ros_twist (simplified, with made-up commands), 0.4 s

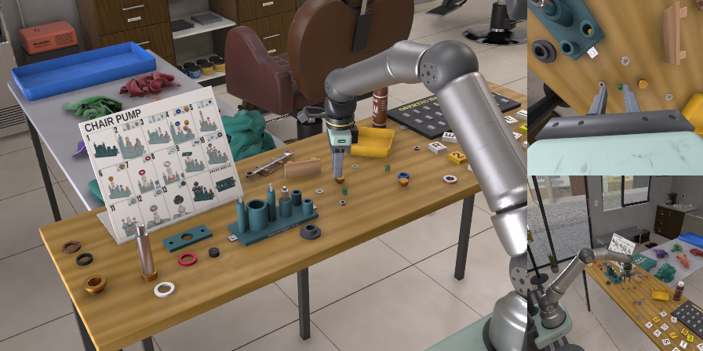R 658 -33 83, 3 4 -100, 86 -50 0, 29. Base. Camera -423 766 861, 76 -41 -51, -51 -86 -6

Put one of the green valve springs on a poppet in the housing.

twist: {linear: {x: 0.000, y: -0.055, z: -0.070}, angular: {x: -0.08, y: 0.06, z: -0.02}}
gripper: {position: 0.029}
cmd_vel: {linear: {x: 0.000, y: 0.000}, angular: {z: 0.000}}
